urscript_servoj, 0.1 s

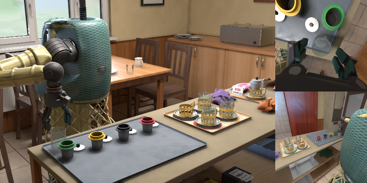R joints 144 101 42 128 -93 -100 41, 475 -526 119, -1 0 -100, -17 -99 0, 86. Torso joints 619. Base. Camera 1636 -1311 669, -63 72 -29, 75 66 -1
servoj([2.5187, 1.7545, 0.7273, 2.2286, -1.6290, -1.7423, 0.7091])
rq_move(59)
set_torso([0.619])
set_base([0.000, 0.000, 0.0000])

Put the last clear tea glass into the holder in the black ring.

servoj([2.5152, 1.7539, 0.7233, 2.2282, -1.6332, -1.7379, 0.7093])
set_base([0.000, 0.000, 0.0001])
